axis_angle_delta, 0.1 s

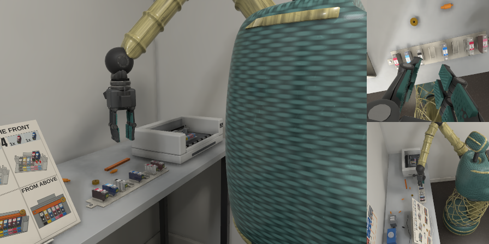R 581 13 187, 1 1 -100, -43 -90 -1, 35. Base. Camera -109 667 409, 56 -81 -20, -82 -57 -2

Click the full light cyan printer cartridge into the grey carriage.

position: 0.2 1.6 -1.1; rotation: 0.00 0.00 1.00 4.5
base: 0.0 0.0 0.0
